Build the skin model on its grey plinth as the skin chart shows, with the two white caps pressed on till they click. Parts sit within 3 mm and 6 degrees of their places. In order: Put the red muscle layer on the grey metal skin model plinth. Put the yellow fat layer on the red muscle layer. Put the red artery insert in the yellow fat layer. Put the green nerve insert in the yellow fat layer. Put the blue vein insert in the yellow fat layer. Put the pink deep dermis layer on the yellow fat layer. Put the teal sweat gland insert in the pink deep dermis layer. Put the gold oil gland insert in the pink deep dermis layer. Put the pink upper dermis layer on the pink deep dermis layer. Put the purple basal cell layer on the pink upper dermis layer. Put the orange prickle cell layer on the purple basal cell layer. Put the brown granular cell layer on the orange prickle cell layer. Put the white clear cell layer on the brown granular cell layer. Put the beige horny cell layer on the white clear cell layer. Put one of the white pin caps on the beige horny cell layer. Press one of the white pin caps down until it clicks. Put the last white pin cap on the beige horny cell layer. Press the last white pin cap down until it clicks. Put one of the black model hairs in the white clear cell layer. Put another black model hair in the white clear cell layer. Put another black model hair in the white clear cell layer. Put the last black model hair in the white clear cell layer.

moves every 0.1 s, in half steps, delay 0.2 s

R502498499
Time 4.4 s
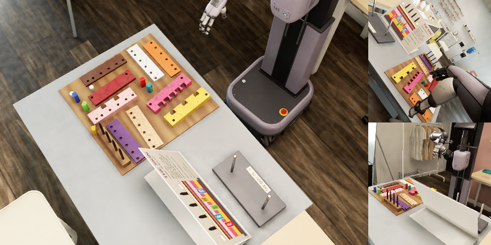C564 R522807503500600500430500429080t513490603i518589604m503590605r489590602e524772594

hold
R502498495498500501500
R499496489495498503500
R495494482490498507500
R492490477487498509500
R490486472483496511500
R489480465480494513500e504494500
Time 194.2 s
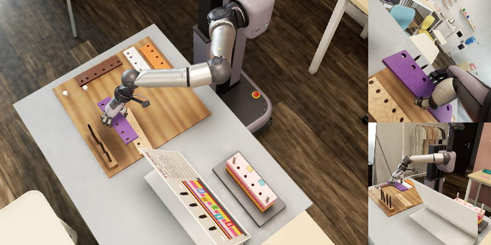C564 R433850429500600500419500441049t513508605i518570605m503570605r489570602e525800449

R625462509e617496520
R631480508e623508528
R633492505502498499500e622518535
R635500499e621526545
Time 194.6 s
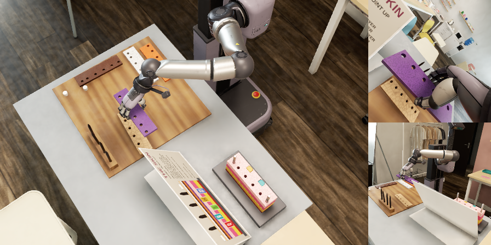C564 R452838430500600500419500442049t513508605i518569605m503570605r489570602e544797451

R633502491e616532552
R632502480e608536559
R629502471e595540561
R627502463e582542561
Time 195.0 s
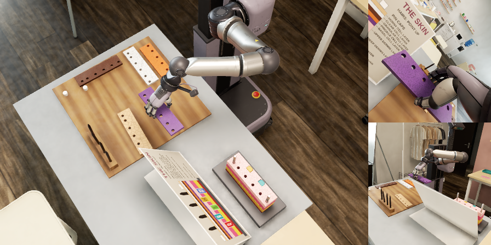C564 R473837430500600500419500441049t513508605i518569605m503570605r489570602e566801459

R623502454e569540559
R621502446e555536553
R616500437499498498500e540548538
R612500430e524564519
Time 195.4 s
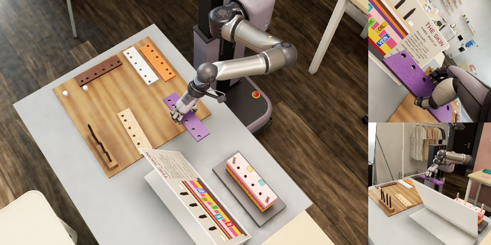C564 R498838423500600500419500441049t513508605i518569605m503570605r489570602e582808469

R608502425e509564504
R605502420e503548501
R600500416e496522493
R597500413e489506483
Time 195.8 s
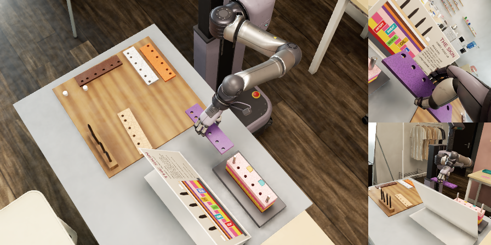C564 R518838411500600500420500441049t513508605i518569605m503570605r489570602e587818474

R592500409e482498474
R589500406
R586498405
R584498406e452484451
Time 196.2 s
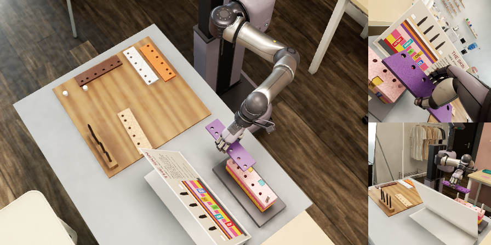C564 R535838395500600500420500440049t513508605i518569605m503570605r489570602e586821472

R570506423
R548518445
R525522471
R511514490
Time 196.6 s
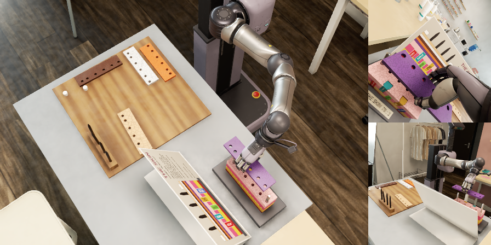C564 R550839378500600501420500441049t513508605i518569605m503570605r489570602e578819464

hold
R501498502
hold
hold
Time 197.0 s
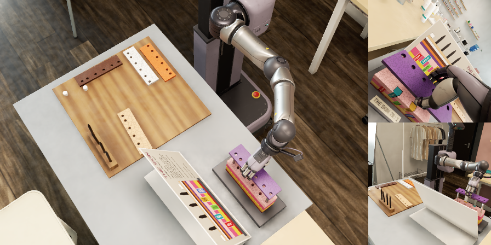C564 R553843374500600500420500440049t513508605i518569605m503570605r489570602e576819462

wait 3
R500496504
R498494505
hold
hold
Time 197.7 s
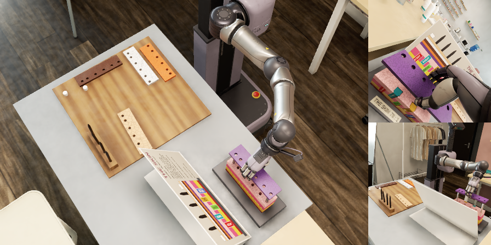C564 R553843374501600500420500440049t513508605i518569605m503570605r489570602e575819462

hold
R502506504502500504500
R503512501504500507500
R501516502
R501514502
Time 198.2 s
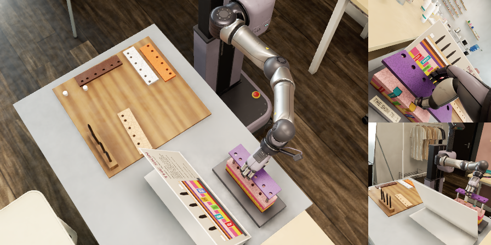C564 R553843374500600500420500440049t513508605i518569605m503570605r489570602e576819462

R500512504
R502510504
R502506504
hold
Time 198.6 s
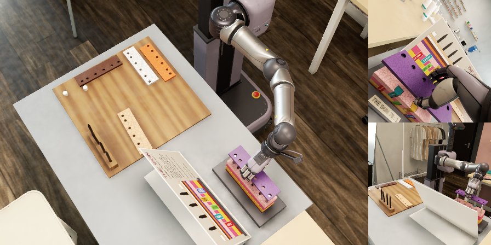C564 R553846374498600502420499440049t513508605i518569605m503570605r489570602e575820461

hold
Rt501527495r501496499
hold
R500498504
R500510504501500502500
R501526502
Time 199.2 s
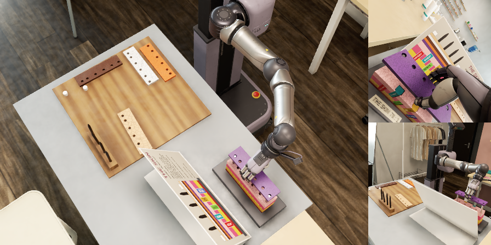C564 R553847374498600502420499440049t513508605i518570605m503570605r490570602e575821462

R501548502503500501500
R501562502t501525495e498538501
R500558504
R500542504
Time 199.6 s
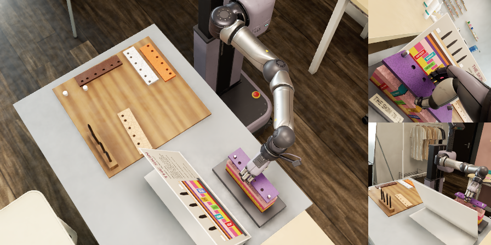C564 R553853374497600503420499440049t513508605i518570605m503570605r490570602e576823462

R502520504
Rt500524496i500486498
Rt500523497i500487499m500494499
Rt500522497
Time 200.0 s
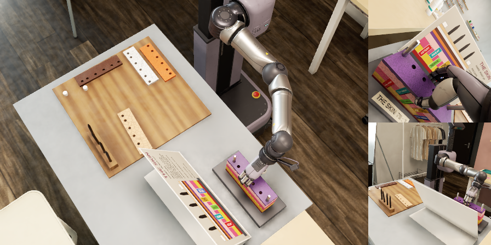C564 R553860374497600503420499440049t513508604i518570605m503570605r490570602e576828462

Rt500521497
Ri499488499
Rt500522497i499487499
Rt500511500i500493500m500497500r500498500
Rt500499500i501500500m500499500r500499500
Rt500499500i500501500m500501500r500502500
Rt500498500i500503500m500503500r500503500
Rt500497500i500504500m500504500r500504500
Rt500493500i500507500m500507500r500506500
Rt500495500i500505500m500504500
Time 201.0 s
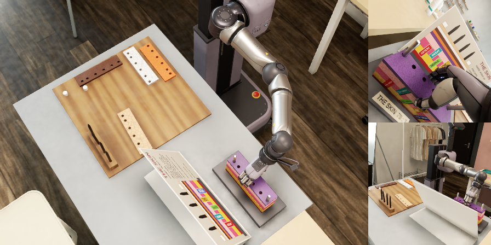C564 R554860374497600503420499440055t513505605i518573606m503573606r490573602e576828462

Rt500498500i500502500
hold
hold
R497466504
R495436507
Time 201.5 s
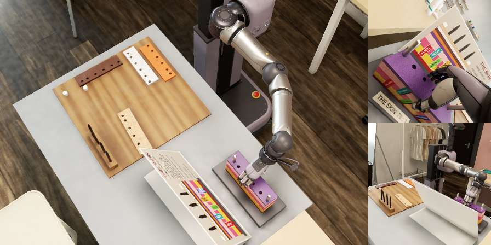C564 R554860374497600503420499440064t513500605i518578606m503578606r490578602e576828462

R482408525
R469406544500502500500e525466521
R464430548500514500500e521480518
R468460542500528500500e509494509
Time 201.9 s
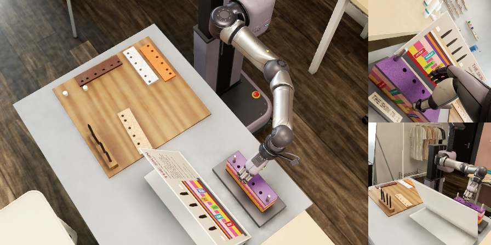C564 R551850376497600503420499440064t513500605i518578606m503578606r490578602e576824462

R471486535500538500500e501502502
R469498536500544500500e498512501
R460504548500546500500
R454510558500546500500
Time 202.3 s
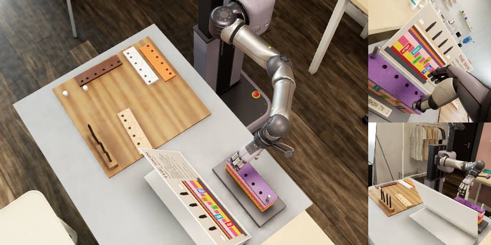C564 R546843383498600503411499454064t513500605i518578606m503578606r490578602e579821465

R448512565500544500500
R448516568500544500500
R448516568500544500500e508524511
R448516568500544500500e504526507
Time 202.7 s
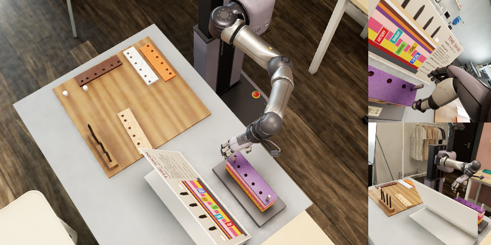C564 R537845393499600503402500481064t513500605i518578606m503578606r490578602e580824466

R448516568500544500500e503522505
R448516568500544500500e499522503
R449516570500546500500
R449514570500546500500
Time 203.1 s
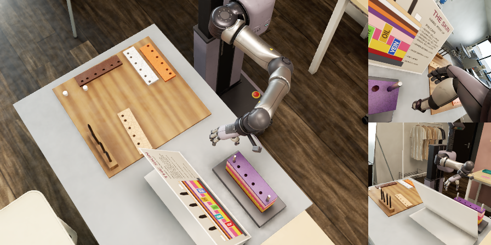C564 R528848404500600502400500508064t513500605i518578606m503578606r490578602e581828468

R449516570500544500500
R449516570500544500500e494518497
R451516571500544500500e490520494
R451516571500546500500e486522491
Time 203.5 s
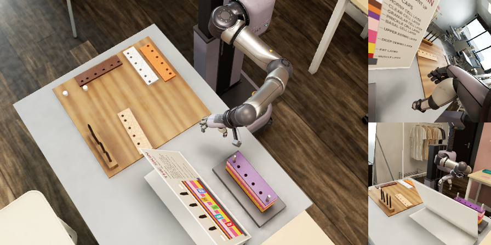C564 R519851416501600502406501535064t513500605i518578606m503578606r490578602e581831468

R451516571500544500500
R452518572500544500500
R454516572500544500500
R454516572500546500500e477512483
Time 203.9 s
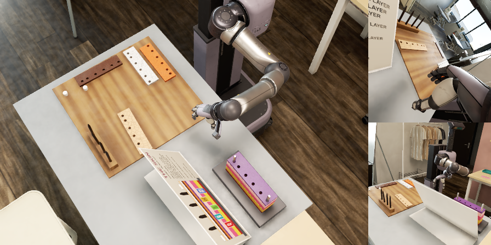C564 R510855429502600501419501559064t513500605i518578606m503578606r490578602e579834467

R454516572500546500500e476508481
R455516573500544500500e482496482
R455516573500544500500e481492481
R458514574500544500500e476480476
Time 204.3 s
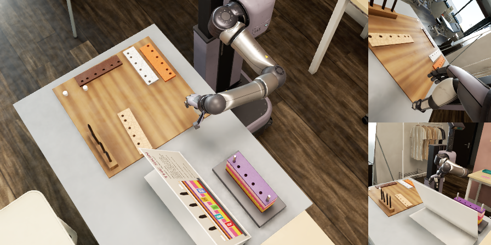C564 R502858441503600500439501579064t513500605i518578606m503578606r490578602e576836464

R458516574500544500500e473478474
R457516572501544502500
R458516574501544502500
R458516574501544502500
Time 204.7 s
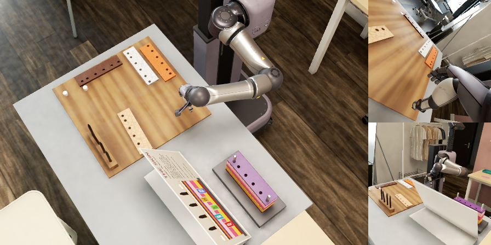C564 R494861454503600499462502593064t513500605i518578606m503578606r490578602e572833460

R459516576501544502500e444512471
R459516576501544502500e439514471
R460516575501544502500e432502470
R460516575500546500500e430480466
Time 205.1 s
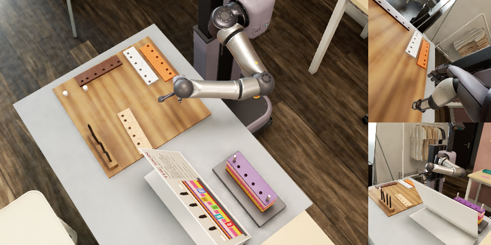C564 R486864467502600499489501599064t513500605i518578606m503578606r490578602e564833455

R460516575500546500500e427480468
R461516577500544500500
R461516577501544502500
R463518576501544502500
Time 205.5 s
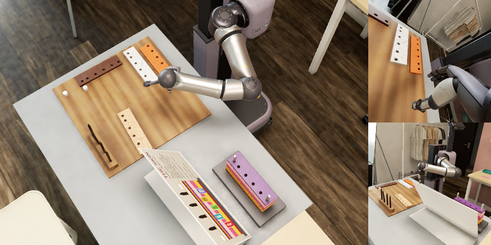C564 R479867480501600499517501599064t513500605i518578606m503578606r490578602e552832450

R463518576503544501500
R464516578503544501500e396506496
R464516578501544502500e395510503
R464516578501544502500
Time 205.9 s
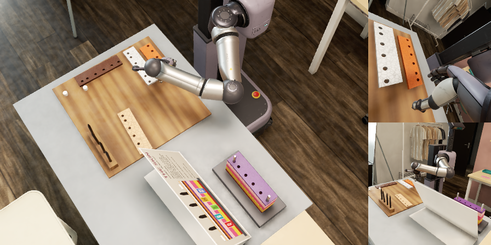C564 R472871494501600499543500590064t513500605i518578606m503578606r490578602e536832446

R464516578501544502500
R468514573500542500500
R480510551500528500500
R491504525500514500500
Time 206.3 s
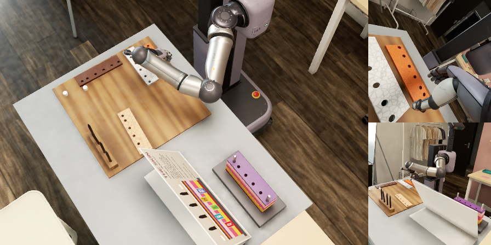C564 R466874507500600500566500575064t513500605i518578606m503578606r490578602e517832448

R499500507
hold
hold
hold
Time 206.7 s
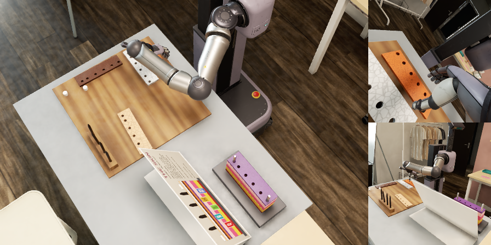C564 R464875512501600499573500569064t513500605i518578606m503578606r490578602e508832450

hold
R504500498
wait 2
R502500499
hold
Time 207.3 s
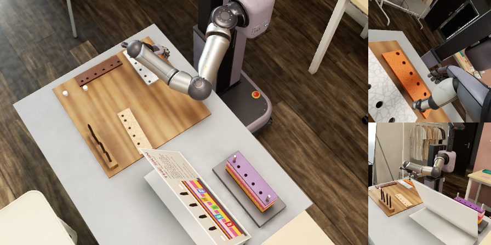C564 R464875512501600500573500569064t513500605i518578606m503578606r490578602e508832450

hold
R492504520501514502500
R484510538501528502500
R480520544501528502500
R485526535
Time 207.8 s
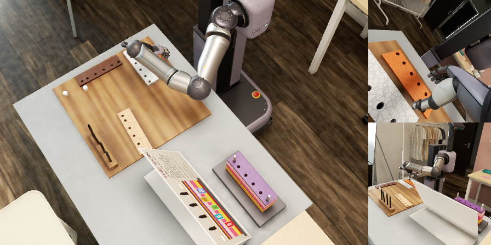C564 R463875512500600500574500568064t513500605i518578606m503578606r490578602e507832450

R494520519500506500500
R499510507
hold
hold
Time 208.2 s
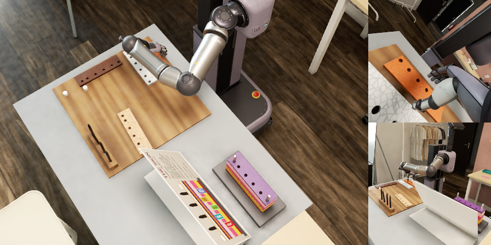C564 R460880519500600500582500558064t513500605i518578606m503578606r490578602e498831454

hold
R513516507500502500500
R521532514
R521544514
R513542507501502502500
